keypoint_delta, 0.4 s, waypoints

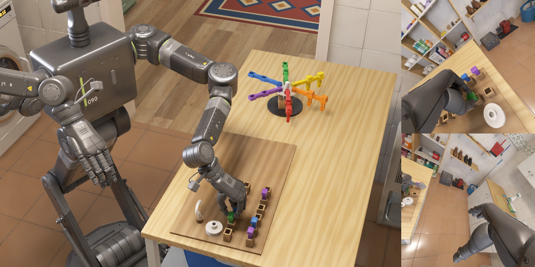R -291 975 1071, 0 100 0, 68 0 -73, 96, tips 15 -12 123, 21 106 124, 4 106 125, -13 107 122, -28 104 102. L 53 1273 1181, 0 100 0, -95 0 32, 5, tips 15 -31 125, 16 -59 126, 7 -44 73, -10 -40 65, -21 -40 58. Base. Camera 1352, -2 63 78, 100 3 0

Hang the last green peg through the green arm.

R501500500499500499499500499 L500440510505500499495500501t501485495i502513495m500500496r500500496l500500496 B500500500
